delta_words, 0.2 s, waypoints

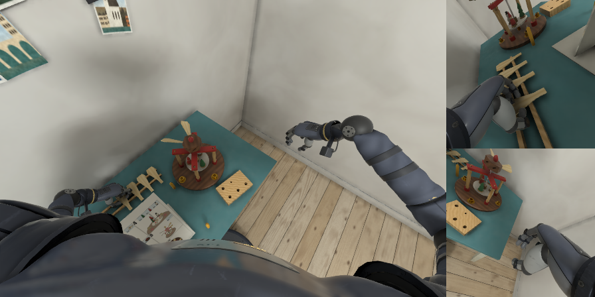R 289 554 361, 3 100 5, -71 -1 70, 30, tips 15 25 124, 24 69 125, 7 70 126, -9 40 65, -21 39 60. L -474 810 211, 11 99 -11, -67 -1 -74, 14, tips 17 -25 106, 17 -65 108, 6 -43 71, -10 -40 63, -21 -39 57. Base. Camera 818, 0 85 53, 100 0 0

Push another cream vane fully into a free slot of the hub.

R close 1t500500500m500500500l500500500 L up 10 close 2t500500499i500502499m500500500r500500500l500499499
